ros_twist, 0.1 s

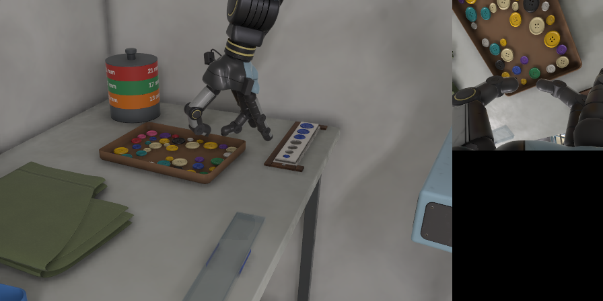R 623 11 74, 24 11 -96, -43 -88 -21, 29, tips 0 -28 158, 30 124 158, 0 25 160, -30 122 159. Base. Camera 107 836 479, 46 -78 -42, -86 -51 0

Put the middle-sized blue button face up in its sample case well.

twist: {linear: {x: 0.026, y: 0.060, z: -0.017}, angular: {x: -0.14, y: 0.40, z: -0.44}}
gripper: {position: 0.029}
thumb: {thumb_x: 0.000, thumb_y: 0.000, thumb_z: 0.000}
index: {index_x: 0.000, index_y: 0.000, index_z: 0.000}
middle: {middle_x: 0.000, middle_y: 0.000, middle_z: 0.000}
ring: {ring_x: 0.000, ring_y: 0.000, ring_z: 0.000}
cmd_vel: {linear: {x: 0.000, y: 0.000}, angular: {z: 0.00}}
